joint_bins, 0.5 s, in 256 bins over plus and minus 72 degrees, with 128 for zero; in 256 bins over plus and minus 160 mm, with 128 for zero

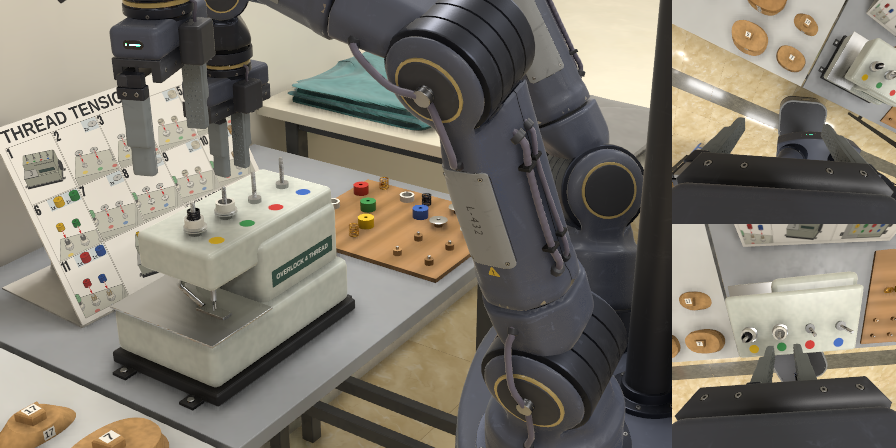R joints -25 31 -3 74 -17 83 46, 502 -99 267, 1 0 -100, -35 -94 0, 27. L joints -16 14 4 62 -21 110 14, 424 223 430, 0 0 -100, 0 -100 0, 110. Torso joints 400. Base. Camera -12 1118 808, 27 -86 -43, -96 -28 -3

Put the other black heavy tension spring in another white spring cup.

142 101 122 155 126 121 110 61 128 128 128 128 128 128 128 255 128 128 128 128
